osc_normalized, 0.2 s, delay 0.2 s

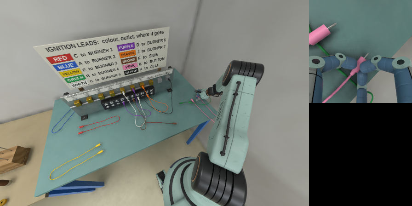R 486 -440 827, 53 -1 -85, 42 -86 27, 8, tips 0 -15 131, 7 4 127, -9 9 129. Base. Camera 40 181 1547, 57 -24 -78, -38 -92 0

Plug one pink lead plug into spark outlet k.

[-0.001, 0.001, 0.088, 0.000, 0.000, 0.000, 1.00, 0.000, -0.001, 0.006, 0.000, 0.000, 0.000, 0.000, 0.000, 0.000, 0.000, 0.000, 0.000]
